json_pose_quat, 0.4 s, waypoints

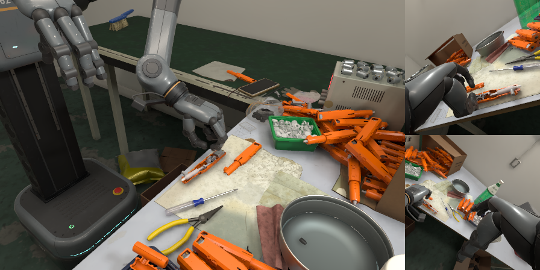R 559 -175 1036, 0 0 -100, 100 0 0, 96, tips 17 -13 122, 29 106 123, 6 107 125, -18 107 121. L 681 46 793, 31 1 -95, -92 -23 -30, 3, tips 17 -32 107, 25 -60 109, 6 -44 75, -13 -41 67. Camera 956 -388 1192, -46 67 -57, 82 58 2
{"right": {"position": [0.559, -0.175, 1.036], "rotation": [0.000, -0.707, -0.707, 0.000], "gripper": 0.096, "thumb": [0.017, -0.013, 0.122], "index": [0.029, 0.106, 0.123], "middle": [0.006, 0.107, 0.125], "ring": [-0.018, 0.107, 0.121]}, "left": {"position": [0.681, 0.046, 0.793], "rotation": [0.100, -0.776, 0.611, -0.121], "gripper": 0.003, "thumb": [0.017, -0.032, 0.107], "index": [0.025, -0.060, 0.109], "middle": [0.006, -0.044, 0.075], "ring": [-0.013, -0.041, 0.067]}}

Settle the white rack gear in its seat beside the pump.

{"left": {"position": [0.681, 0.045, 0.788], "thumb": [0.017, -0.033, 0.107], "index": [0.025, -0.060, 0.108], "middle": [0.006, -0.044, 0.076], "ring": [-0.013, -0.040, 0.067]}}
